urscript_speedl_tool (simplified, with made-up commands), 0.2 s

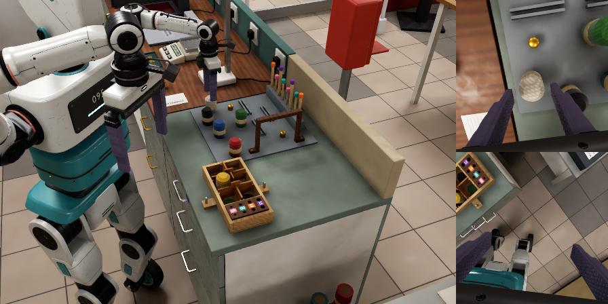R -184 602 735, 0 100 0, -45 0 -89, 128. L -74 930 1457, 0 100 0, 35 0 -94, 60. Base. Camera 1024, 0 64 76, 100 1 0

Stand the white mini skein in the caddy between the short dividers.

right: speedl(in_tool([0.000, 0.000, 0.000, 0.00, 0.00, 0.00]), a=5)
right: rq_move(0)
left: speedl(in_tool([-0.002, -0.001, 0.094, 0.00, 0.00, 0.00]), a=5)
left: rq_move(136)
set_base([0.000, 0.000, 0.00])
